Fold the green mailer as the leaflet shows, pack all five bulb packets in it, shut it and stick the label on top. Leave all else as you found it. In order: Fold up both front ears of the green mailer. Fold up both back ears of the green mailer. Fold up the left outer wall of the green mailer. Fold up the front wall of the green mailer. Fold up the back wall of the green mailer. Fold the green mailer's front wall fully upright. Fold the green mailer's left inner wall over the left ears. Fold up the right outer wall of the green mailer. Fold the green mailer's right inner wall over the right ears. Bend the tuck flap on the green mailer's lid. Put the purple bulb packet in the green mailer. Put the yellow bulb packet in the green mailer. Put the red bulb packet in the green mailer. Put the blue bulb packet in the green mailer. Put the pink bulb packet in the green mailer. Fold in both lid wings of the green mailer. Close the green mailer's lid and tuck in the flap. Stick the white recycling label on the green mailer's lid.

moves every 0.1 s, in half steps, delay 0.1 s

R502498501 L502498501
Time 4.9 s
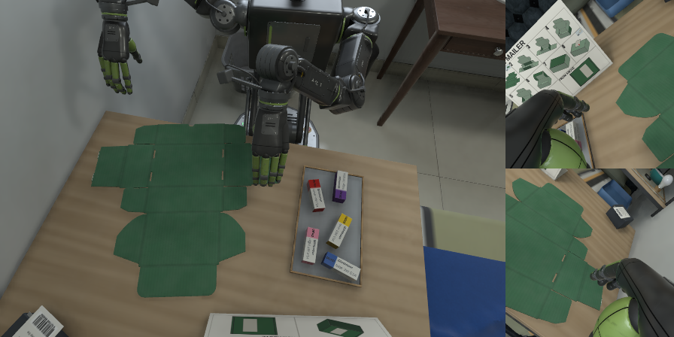C563 R417648398500600500490500401096t515488623i521606624m504606625r487607622l472604602e415617496 L506648329500600501510499600096t515512623i521394624m504394625r487393622l472396602e564646379

R502494501 L502496501
R502486501e500490500 L502488501e497488501
R503476499e500478500 L502476501e497478501
R503466499e500468500 L504464502e497466501
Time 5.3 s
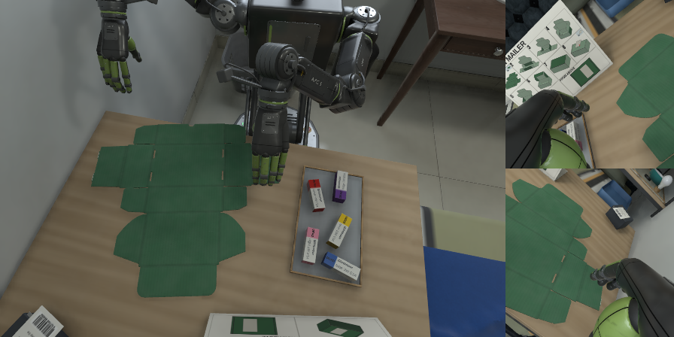C563 R417646398500600500490500401096t515488623i521606624m504606625r487607622l472604602e415617496 L506647329500600501510499600096t515512623i521394624m504394625r487393622l472396602e563645379

R502456501e498464499 L504456502e497458501
R502446501e498458499 L502448501e497450501
R502446501e498456499 L502446501e496448503
R504452502e500456500 L502452501e497454501
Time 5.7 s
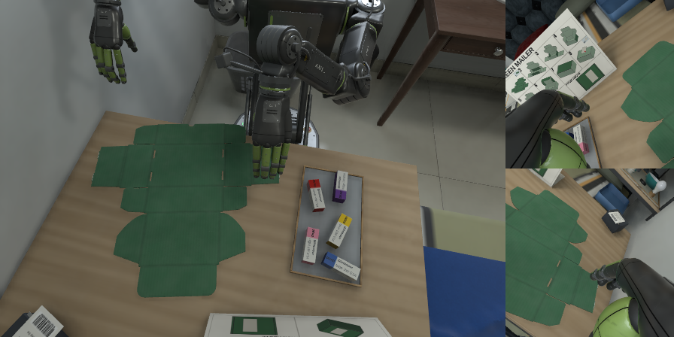C563 R417635398500600500490500401096t515488623i521606624m504606625r487607622l472604602e415606495 L506635329500600501510499600096t515512623i521394624m504394625r487393622l472396602e563633379

R504454502e500458500 L502454501e497456501
R502456501e500460500 L502458501e497458501
R502456501e500462500 L504458502e497458501
R502458501e500464500 L504460502e499460502
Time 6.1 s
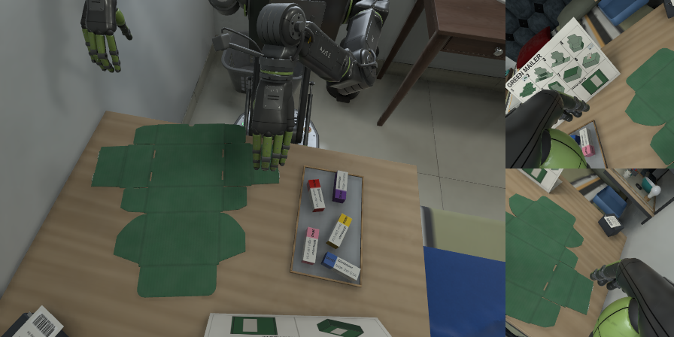C563 R417627398500600500490500401096t515488623i521606624m504606625r487607622l472604602e415599495 L506628329500600501510499600096t515512623i521394624m504394625r487393622l472396602e563626379

R504464502e499466502 L504462502e497464501
R504462502e497464501 L502460501e497462501
R502456501e498458499 L502456501e497458501
R502454501e500456500 L502456501e500456500
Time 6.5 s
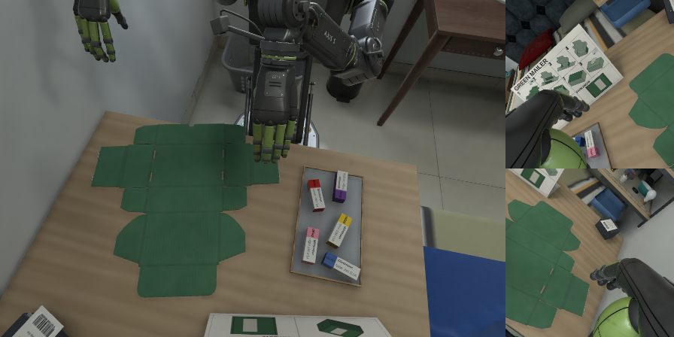C563 R417619398500600500490500401096t515488623i521606624m504606625r487607622l472604602e415591495 L506619329500600501510499600096t515512623i521394624m504394625r487393622l472396602e563618379

R504456502e500458500 L504458502e500458500
R504454502e500460500 L504454502e497456501
R504454502e500460500 L504454502e497458501
R502456501e500460500 L501456503e497458501
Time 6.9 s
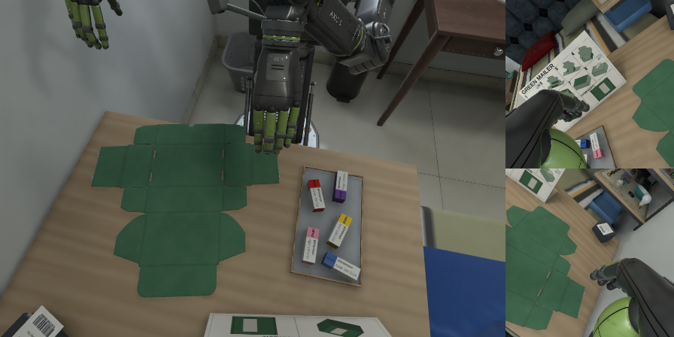C563 R417610398500600500490500401096t515488623i521606624m504606625r487607622l472604602e415581495 L506610329500600501510499600096t515512623i521394624m504394625r487393622l472396602e563609379

R502460501e499462502 L501460503e497460501
R503458504e499462502 L504458502e497460501
R503458504e499462502 L504460502e497462501
R504464502e499462502 L503464504e500466500
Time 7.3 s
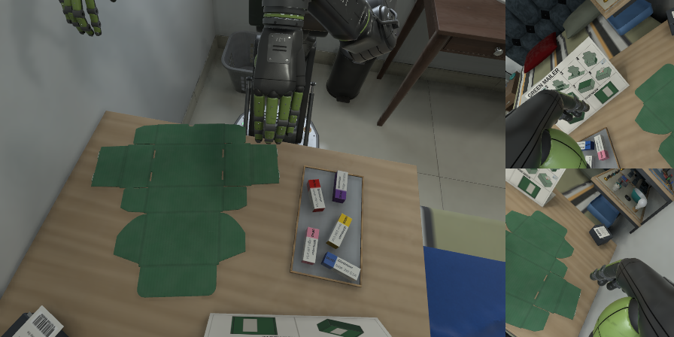C563 R417601398500600500490500401096t515488623i521606624m504606625r487607622l472604602e415573495 L506601329500600501510499600096t515512623i521394624m504394625r487393622l472396602e563600379

R504476502e499470502 L503476504e501474498
R504486502e499484502 L504488502
hold
hold
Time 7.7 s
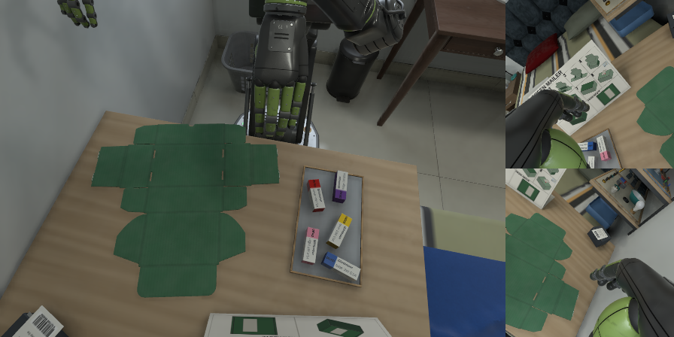C563 R417597398500600500490500401096t515488623i521606624m504606625r487607622l472604602e415566496 L506598329500600501510499600096t515512623i521394624m504394625r487393622l472396602e564595378

R501496503
hold
hold
R504496502 Lm500503500
Li498500500m500520498r500513502l500503502
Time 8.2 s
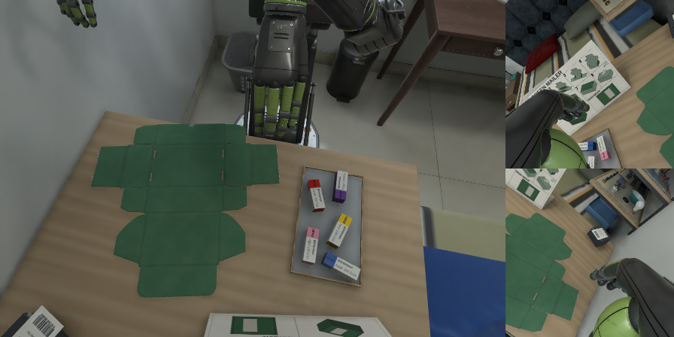C563 R417597398500600500490500401096t515488623i521606624m504606625r487607622l472604602e415566496 L506597329500600501510499600096t515512623i521394624m504394625r487393622l472396602e564595378

Li496500500m500547483r501546492l502524507
Li495500500m502556459r502561468l506556494
Lm502540454r502551450l507561465
Li498500500m502516467r501521456l504539454
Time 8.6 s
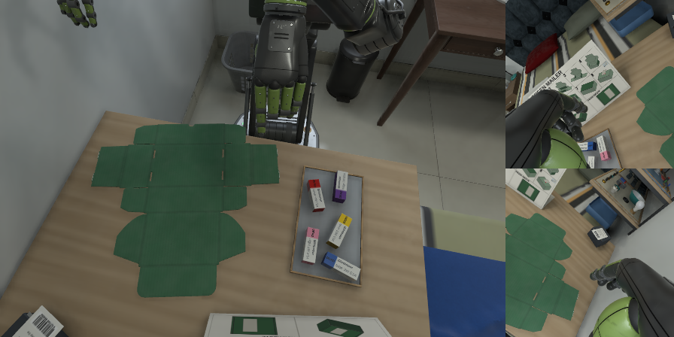C563 R417597398500600500490500401096t515488623i521606624m504606625r487607622l472604602e415566496 L506597329500600501510499600075t515512623i517395624m505449598r488449603l476438606e564595378

Lr501505475l502510464
Lm500501495l500500488
Lr501500496l501500498
Rm500497500 Lm500500499r500500498l501500498
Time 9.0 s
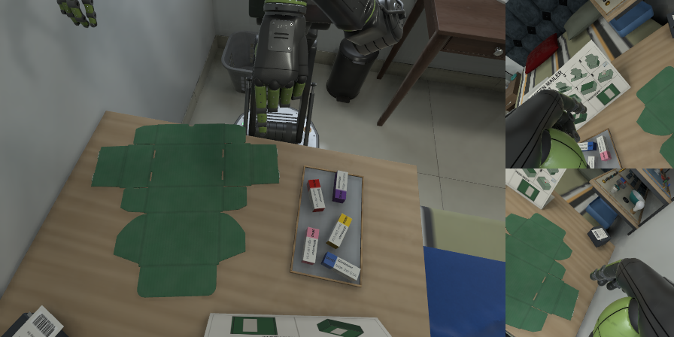C563 R417597398500600500490500401096t515488623i521606624m504606625r487607622l472604602e415566496 L506597329500600501510499600072t515512623i516395624m506457574r490460568l479462563e564595378

Ri498500500m500480498r500487501l500497502 Ll501500498
Ri496500500m501453483r500460494l502476507 Lr500500499
Ri495500500m502444459r502439468l506444494 Ll500500499
Rm502460454r503448451l507439465
Ri498500500m501484467r502475452l505461454
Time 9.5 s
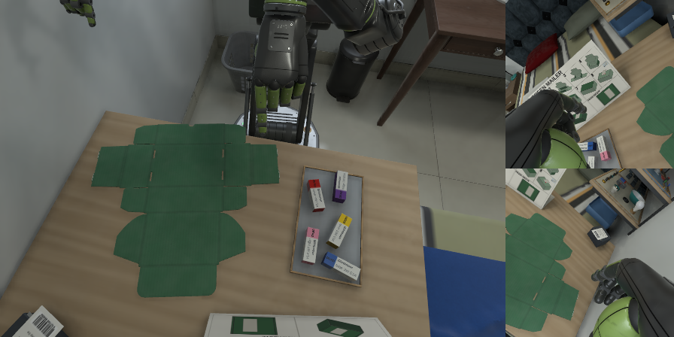C563 R417597398500600500490500401080t515488623i517606624m505560608r487565614l474577609e415566496 L506597329500600501510499600072t515512623i516395624m506456574r490460566l479462561e564595378

Rm501497486r501495473l502490464 Ll500499499
Rl500500488
Rl501500497
R502498501m500500499l500500498
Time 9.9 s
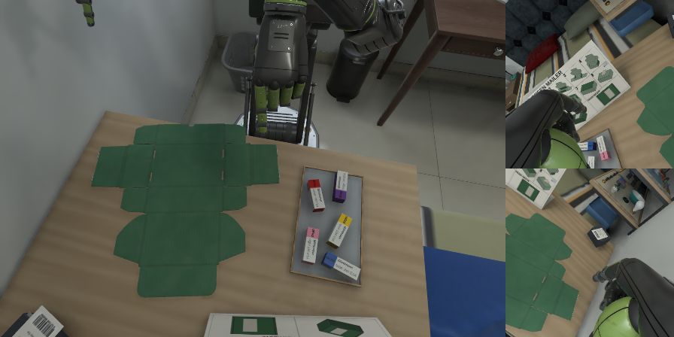C563 R417597398500600500490500401072t515488623i516605624m506544575r490540567l479539562e415566496 L506597329500600501510499600072t515512623i516395624m506456574r490460566l479461560e564595378

R501498498500498500500l500501497
R498502490497496501500
R493504483496494500500e481524484
R489508477496492500500e476532477
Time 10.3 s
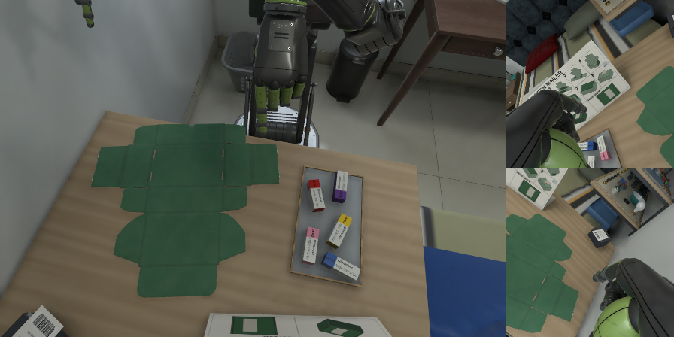C563 R416597397500600499491499400072t515488623i516605624m506544574r490540566l478539560e414567495 L506597329500600501510499600072t515512623i516395624m506456574r490460566l479461560e564595378

R486512469494488499500e472538471
R486516462494488499500e471540463
R484520456491486500500e469550458
R485526450491484500500e469560451
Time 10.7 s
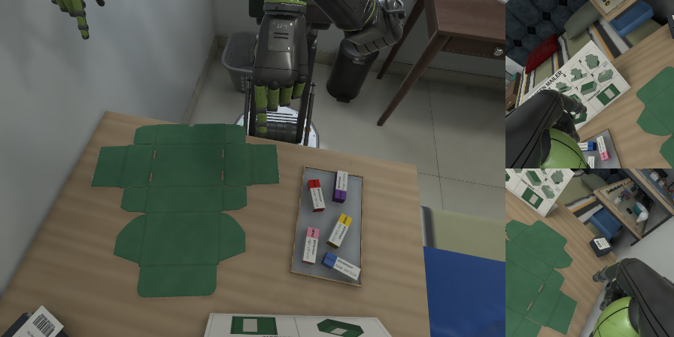C563 R412601389501600495500495400072t515488623i516605624m506544574r490540566l478539560e407577486 L506597329500600501510499600072t515512623i516395624m506456574r490460566l479461560e564595378

R486532442491484500500e471560441
R489542437492482498500e475566434
R494548430492482498500e480572432
R499556426491482500500
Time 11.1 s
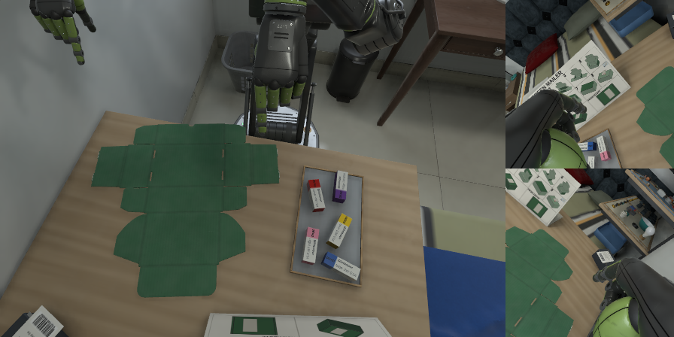C563 R409608377503599489511489401072t515488623i516605624m506544574r490540566l478539560e403588477 L506597329500600501510499600072t515512623i516395624m506456574r490460566l479461560e564595378

R507562423491480500500
R517568421494480499500e502580419
R527574419496480500500
R538578418496480500500
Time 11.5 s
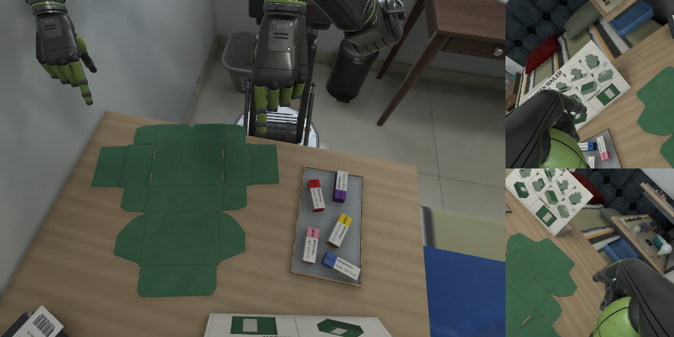C563 R410622360507599485525484405072t515488623i516605624m506544574r490540566l478539560e401605460 L506597329500600501510499600072t515512623i516395624m506456574r490460566l479461560e564595378

R550580422496480500500e529574419
R559580426496480500500e537574420
R568580431497478501500e544568424
R576578437499478502500e550560427
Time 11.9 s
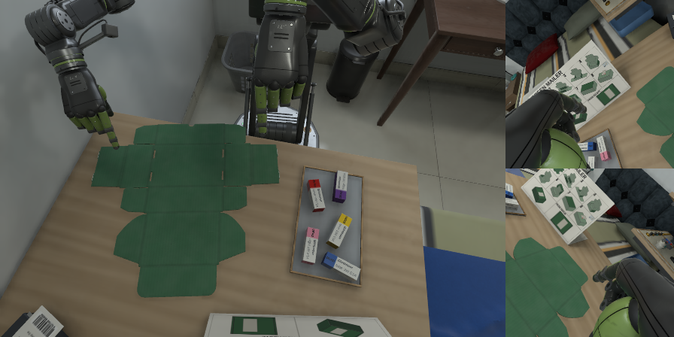C563 R421642341510598484541481411072t515488623i516605624m506544574r490540566l478539560e410624438 L506598329500600501510499600072t515512623i516395624m506456574r490460566l479461560e564595378

R580572442499480502500e553554433 L503496504
R583566450499480502500e555548438
R584558457498480504500e556542445
R582552465498482504500e554536453
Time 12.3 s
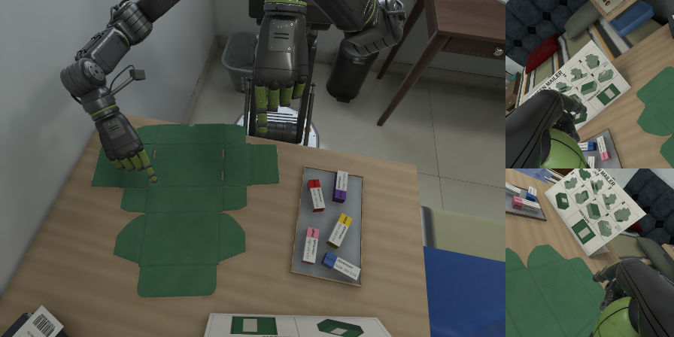C563 R436656330512598486554482418072t515488623i516605624m506544574r490540566l478539560e418632427 L506597329500600501510499600072t515512623i516395624m506456574r490460566l479461560e564595378

R576546473499484502500e551530460
R568538480499486502500e544522466
R559528485499488502500e538516472
R546520489500490500500e531512478
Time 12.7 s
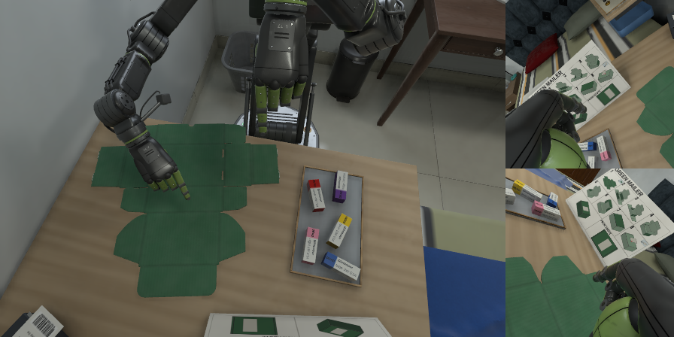C563 R453668322512598487565483426072t515488623i516605624m506544574r490540566l478539560e431639417 L506597329500600501510499600072t515512623i516395624m506456574r490460566l479461560e564595378

R532512494500494500500e522508482
R520506496499496502500
hold
hold
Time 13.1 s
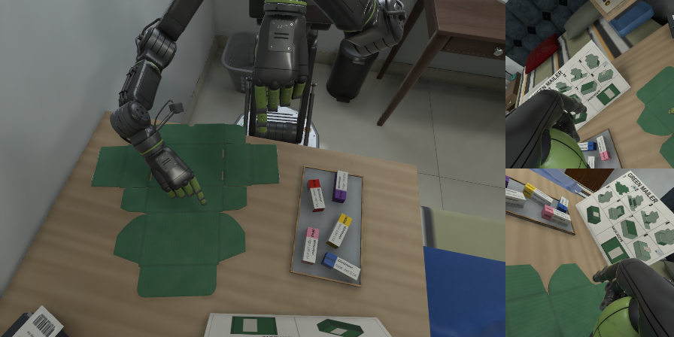C563 R459671321512599488568483429072t515488623i516605624m506544574r490540566l478539560e434641415 L506597329500600501510499600072t515512623i516395624m506456574r490460566l479461560e564595379

hold
hold
R503496504
R504494504
hold
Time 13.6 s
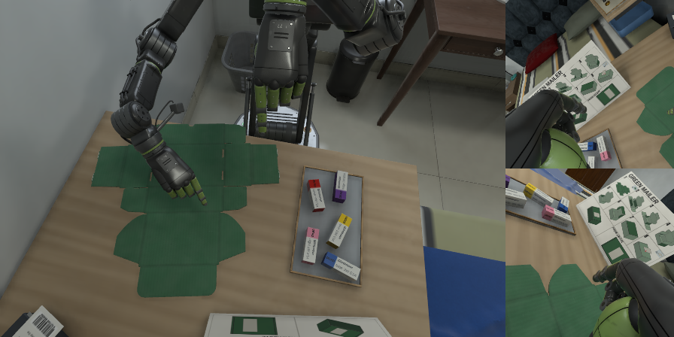C563 R459671321512599487568483429072t515488623i516605624m506544574r490540566l478539560e434641415 L506597329500600501510499600072t515512623i516395624m506456574r490460566l479461560e564595379

R503496504
hold
hold
Rt500504501i500496501 L505536513500506500500e524526492
Rt500512501i500489501 L505576527499514502500e551548483
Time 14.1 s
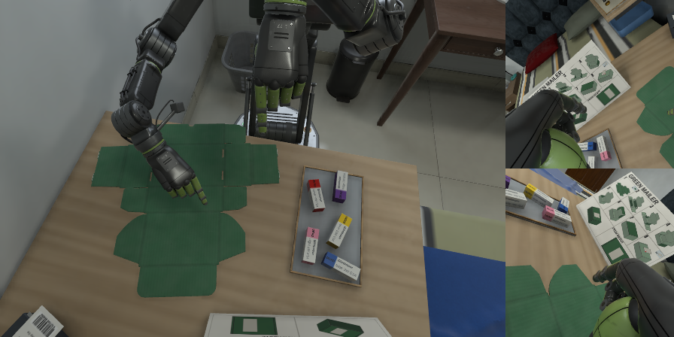C563 R459671321512599487568483429071t515488623i516604624m506544574r490540566l478539560e434641416 L506600330501600501511499599072t515512623i516394624m506456574r490460566l479461560e565597378

Rt500511501i500488501 L507594530499516502500e569550483
Rt500512499i499486495 L507592530500516500500e564534487
Rt500510494i500487488 L505592531502518501500e563524491
Rt500512487i501487483 L504594533502518501500e561522494
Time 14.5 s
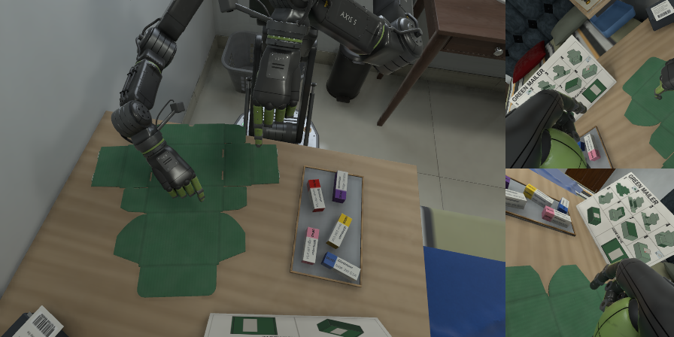C563 R460671321512599488568483429045t515504623i515585620m506544574r490540566l478539560e434641416 L507621336500600500524500597072t515512623i516395624m506456574r490460566l479461560e580605375

Rt500511484i501490487 L506592532502516501500e549536500
Rt501510488i500497494 L506592532502516501500e538552505
Ri500497499 L505592529500516500500
Rt499500500i500498499 L505590529500516500500
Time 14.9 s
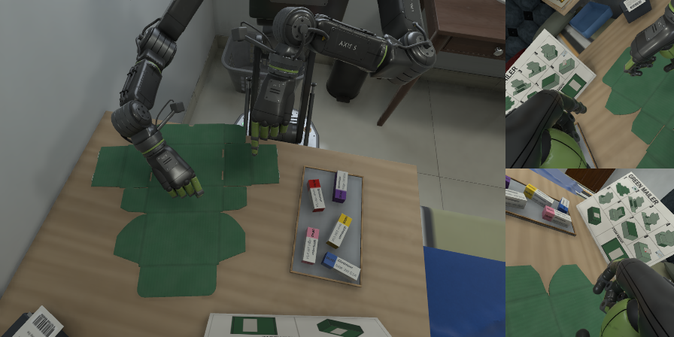C563 R459670321512599488568483429028t516517607i516577608m506544574r490540566l478539560e434641416 L507641342500600500535500594072t515512623i516395624m506456574r490460566l479461560e589615376

Rt500505499i501492498m500500498r500500498l501500498 L505590529500516500500
Rt500501499i500499500m500499500r500500499l501500500 L505592531499518502500
Ri500502501m500500501 L505592531499518502500
Rm500500501r500500501l500500501 L504584529500516500500
